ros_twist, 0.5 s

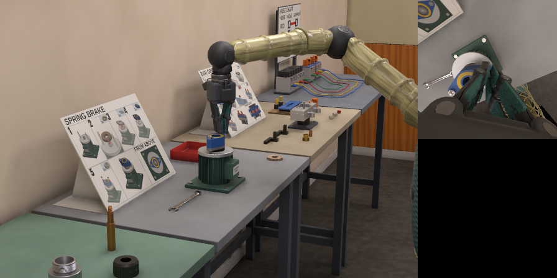R 779 -192 179, 0 0 -100, -84 -54 0, 6. Camera 414 1890 680, 18 -95 -25, -98 -19 0

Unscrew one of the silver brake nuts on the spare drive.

twist: {linear: {x: 0.001, y: -0.002, z: 0.001}, angular: {x: 0.01, y: -0.01, z: 1.97}}
gripper: {position: 0.000}
